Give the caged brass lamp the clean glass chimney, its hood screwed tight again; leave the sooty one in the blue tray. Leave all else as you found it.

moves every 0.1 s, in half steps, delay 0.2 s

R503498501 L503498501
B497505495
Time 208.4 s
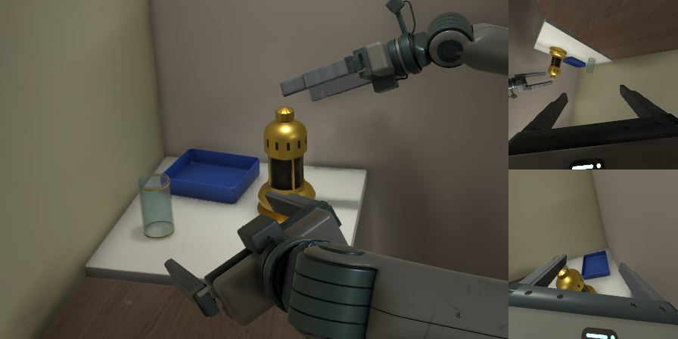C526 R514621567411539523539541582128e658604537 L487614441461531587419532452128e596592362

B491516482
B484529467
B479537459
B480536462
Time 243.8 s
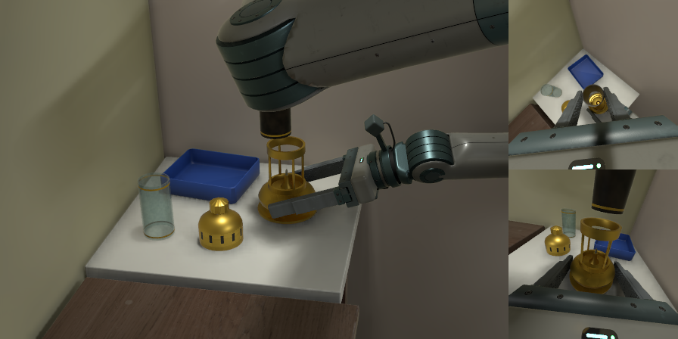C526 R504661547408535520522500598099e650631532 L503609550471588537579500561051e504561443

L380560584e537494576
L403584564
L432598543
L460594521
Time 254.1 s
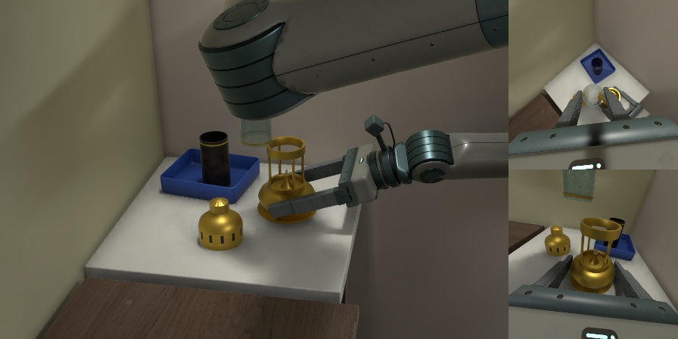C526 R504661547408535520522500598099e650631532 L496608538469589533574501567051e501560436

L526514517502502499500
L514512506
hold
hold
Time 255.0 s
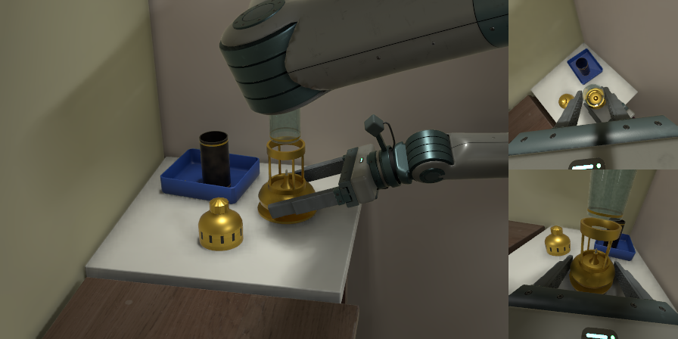C526 R504661547408535520522500598099e650631532 L507611548471589534575500566051e505563444

hold
L501508496
L502518493
L502530493
L501540496
L501552497e509524495
L501564497e511528494
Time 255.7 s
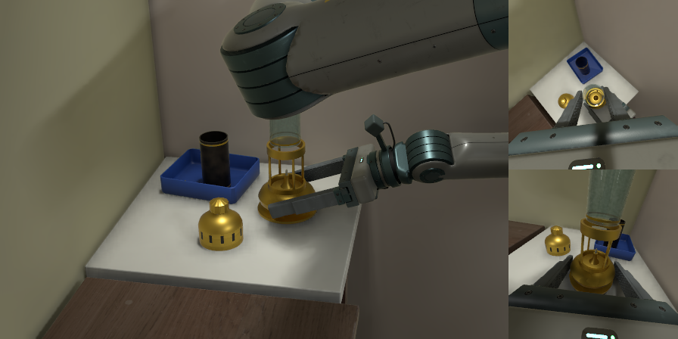C526 R504661547408535520522500598099e651631532 L507612547471589534575500566051e506564443

L501572497
L503572497
L501562497
L501550497
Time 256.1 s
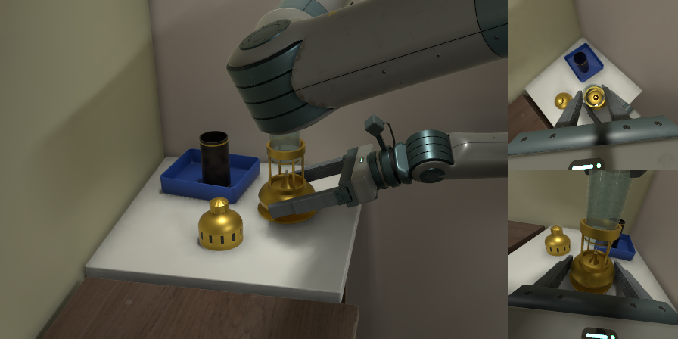C526 R504661547408535520522500598099e651631532 L507623547471589534575500566051e507568442

L501536497
L501526497
hold
L501506497
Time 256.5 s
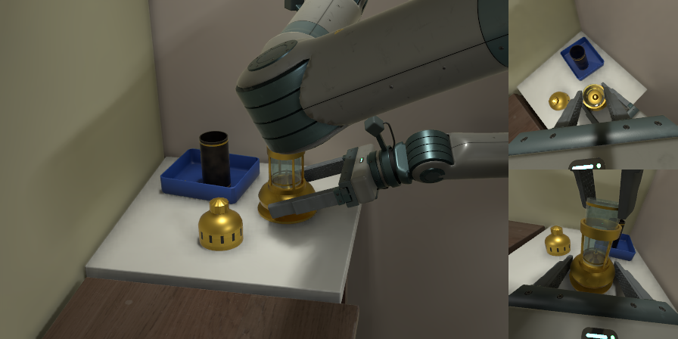C526 R504661547408535520522500598099e651631532 L507632547471589534575500566051e509573441

hold
hold
L501500497500500500540
L501500497500500500540
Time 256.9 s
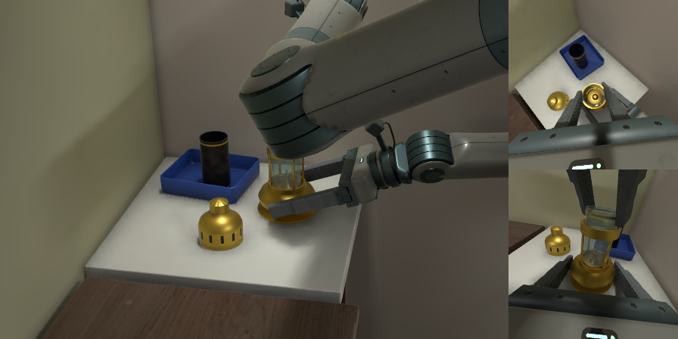C526 R504661547408535520522500598099e650631532 L507633547470589534575500566051e510574441

L502500499500500500527
hold
hold
hold
hold
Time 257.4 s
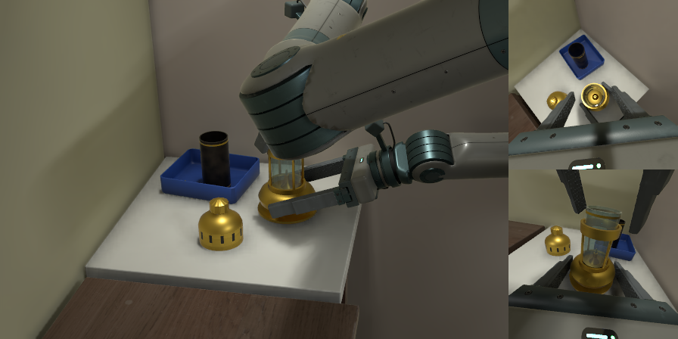C526 R504661547408535520522500598099e651631532 L507634547471589534575500566091e510574441

hold
L501482496
L503458495500498500500
L485442480499482492500
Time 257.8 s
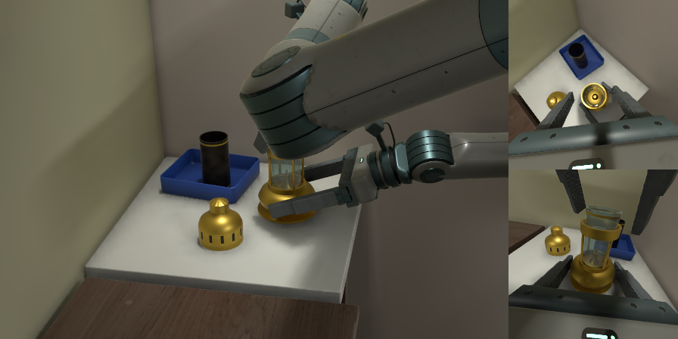C526 R504661547408535520522500598099e650631532 L507634547471589534575500566096e510574441

L452440454497454476500e482472489
L416460428495424464500e481480481
L391486409492404454500e485488480
L386514404489394453500
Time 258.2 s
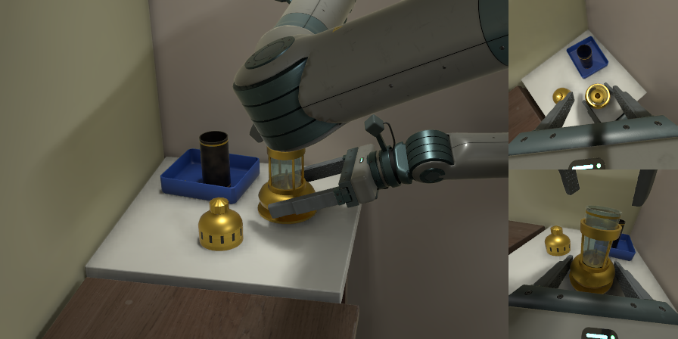C526 R504661547408535520522500598099e650631532 L504626544472591529566496575096e508572441

L396540409487390454500
L417564424487394458500
L442584443485402465500
L467588462487420473500
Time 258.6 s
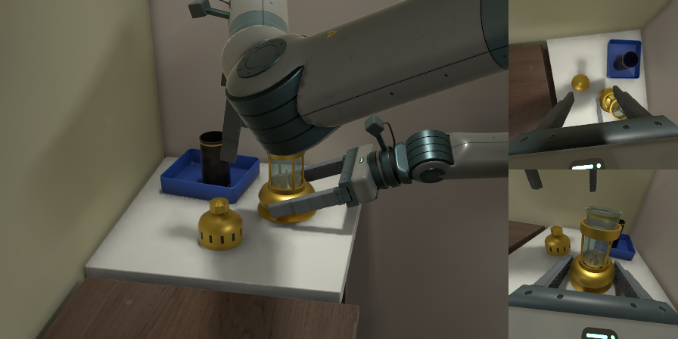C526 R504661547408535520522500598099e651631532 L486628530485598512514490599096e507571438

L485576480490444482500
L496560489493464490500
L500540494496480495500
L501524496497488497500
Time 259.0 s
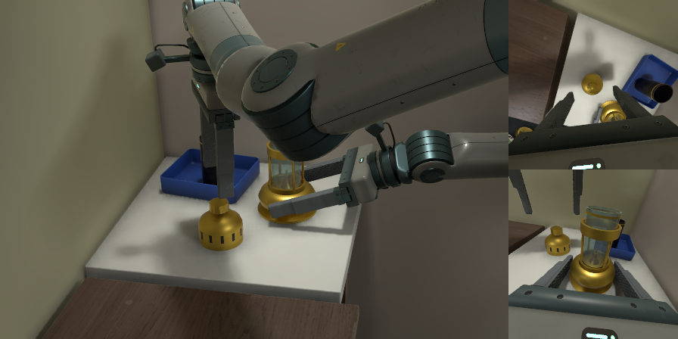C526 R504661547408535520522500598099e651631532 L481642524498600501472498596096e511575442

L501512497
L501504497500498500500
hold
hold
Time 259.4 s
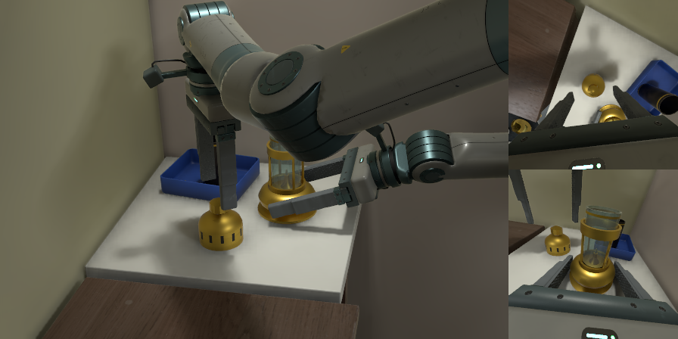C526 R504661547408535520522500598099e651631532 L480646524500600500465501594096e513576445

hold
hold
L502522499500500500494
L501548497e512510511
L501576497e519518515
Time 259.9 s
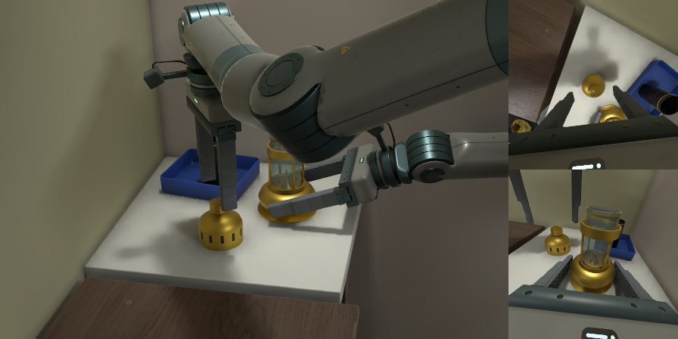C526 R504661547408535520522500598099e651631532 L480646524500600500465500594096e513577445

L499586498
L501578497
L502564499
L501544497
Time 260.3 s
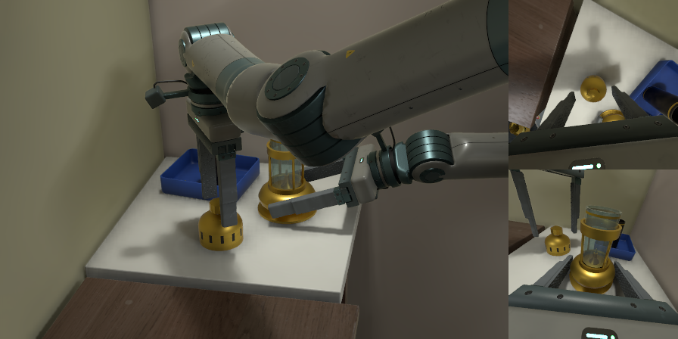C526 R504661547408535520522500598099e651631532 L480654524500600500465500594090e515579447

L501528497
L501516497
hold
hold
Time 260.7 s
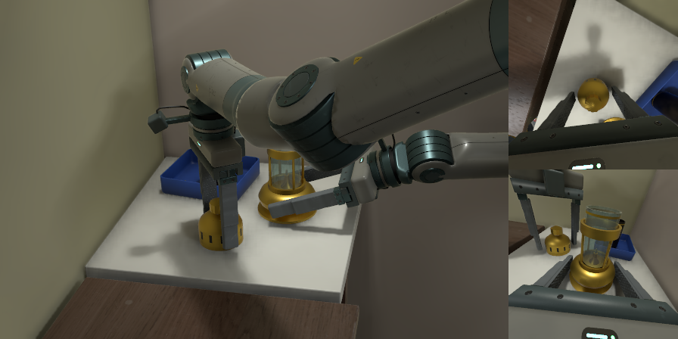C526 R504661547408535520522500598099e651631532 L480664524500600500465500594090e518582449

hold
hold
L502496499500500500460
L502496499500500500460
L502498499500500500460
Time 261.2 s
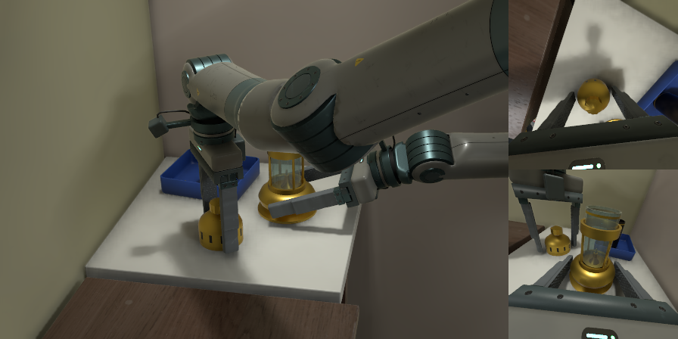C526 R504661547408535520522500598099e651631532 L480665524500600500465500594090e518582449

L501498497500500500490
L501484497500498500490
L501462497500498500490
L501424497502490499500
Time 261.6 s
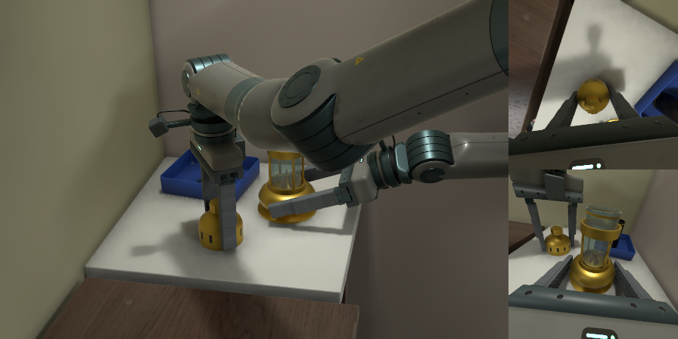C526 R504661547408535520522500598099e651631532 L480665524500600500465500594071e518582449

L501388497500478500500
L504358499500462500500e464460480
L508340504500448500500e465452490
L526344517500434500500e477454507
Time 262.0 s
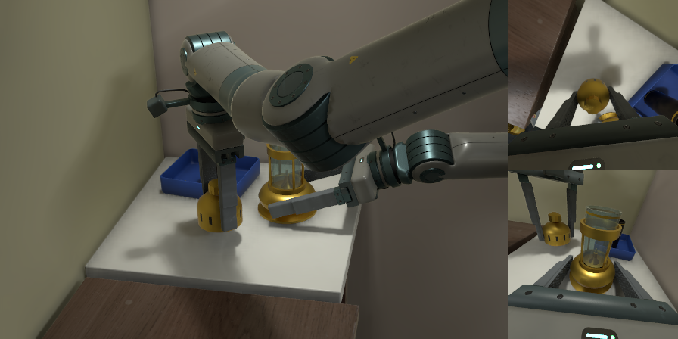C526 R504661547408535520522500598099e651631532 L480654524500600500458500591071e516580447

L551358536500422500500
L582390560500420500500
L605426580500422500500
L612458588500432500500
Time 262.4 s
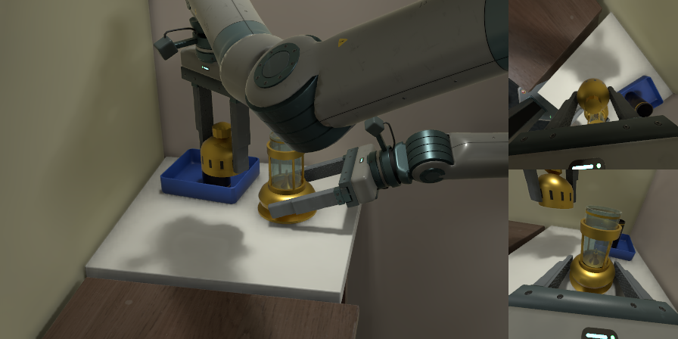C526 R504661547408535520522500598099e651631532 L485631527500600501429499571071e512574446

L608478583500446500500
L589490568500460500500
L568502550500472500500e537504549
L543508530500482500500
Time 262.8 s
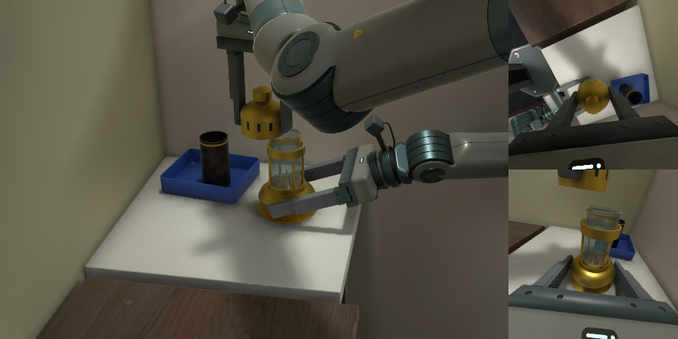C526 R504661547408535520522500598099e650631532 L499624539500600500410500544071e519574458

L526512517
L513510507502494499500
L507506502
hold
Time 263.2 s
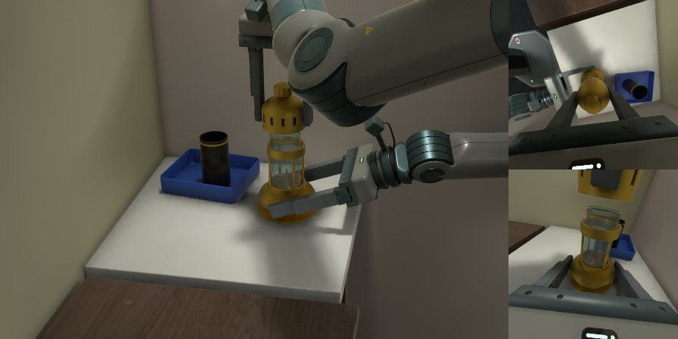C526 R504661547408535520522500598099e650631532 L508625546500600500406500533071e523575464

hold
hold
L501514497
L501528497
L501538496
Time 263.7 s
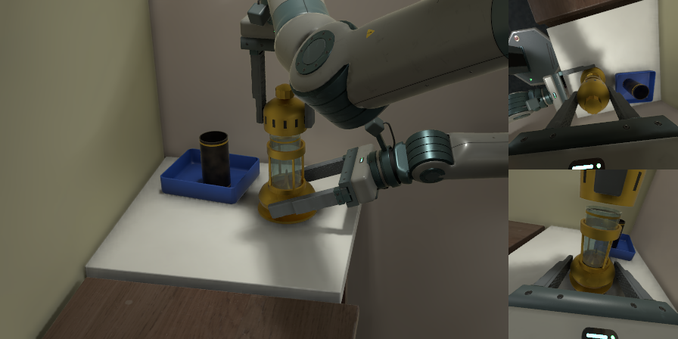C526 R504661547408535520522500598099e651631532 L508626547500600500405500531071e524576464

L501538496
L499534496
L501526497500502500500
L501516497500516500500
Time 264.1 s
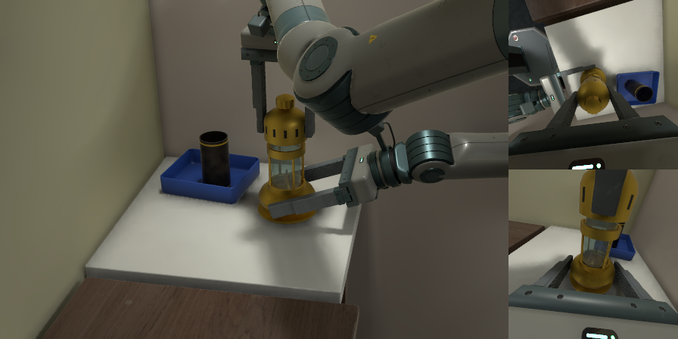C526 R504661547408535520522500598099e651631532 L508631547500600500405500532071e525578464

L502508499500538500500
L502502499500580500500
L502502499500618500500e475470495
L502502499500646500500
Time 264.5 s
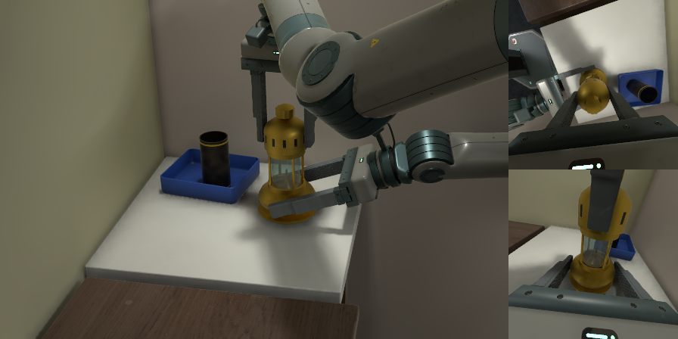C526 R504661547408535520522500598099e650631532 L508635546500600500406500535071e526579464

L502502499500660500500
L502502499500666500500
L502502499500668500500e473460496
L502502499500668500500
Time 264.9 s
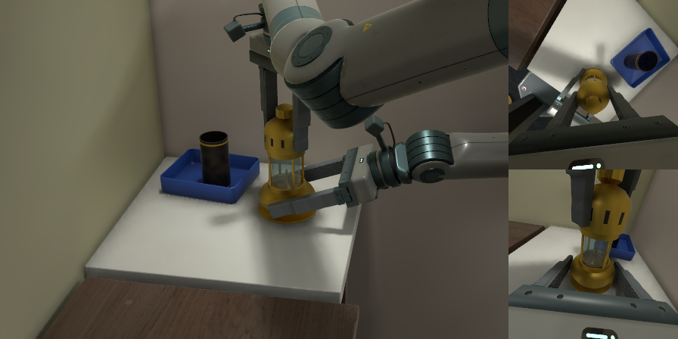C526 R504661547408535520522500598099e650631532 L508635546500600500452500588071e522574463

L502502499500668500500
L502502499500666500500
L502502499500662500500
L502502499500660500500
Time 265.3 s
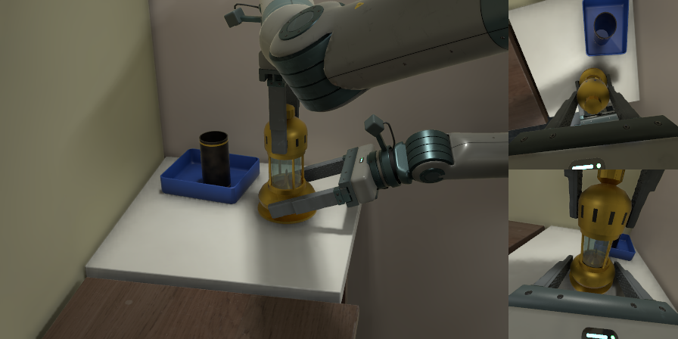C526 R504661547408535520522500598099e650631532 L508635546500600500539500592071e518569462

L502502499500660500500e487468504
L502502499500660500500
L502502499500660500500
L502502499500660500500
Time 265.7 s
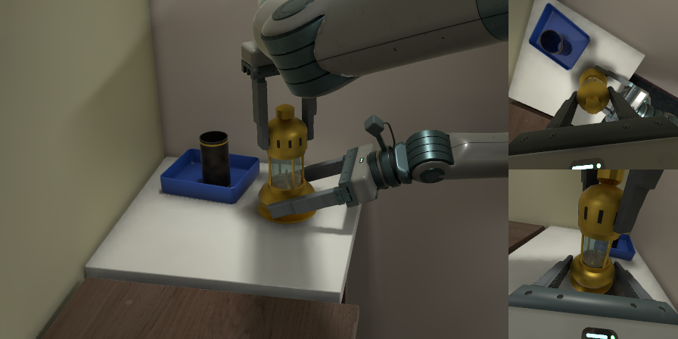C526 R504661547408535520522500598099e650631532 L508635546500600500591500540071e516565462

L502502499500660500500
L501502497500662500500
L501502497500662500500e494476506
L501502497500660500500
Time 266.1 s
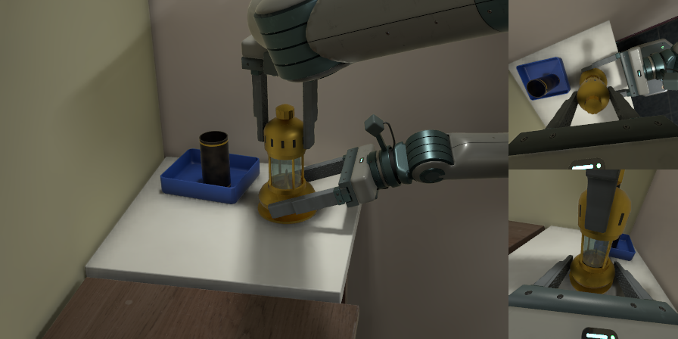C526 R504661547408535520522500598099e650631532 L508635546500600500591500458071e514560462

L501502497500660500500
L501502497500660500500
L501502497500660500500
L501502497500660500500e496478508
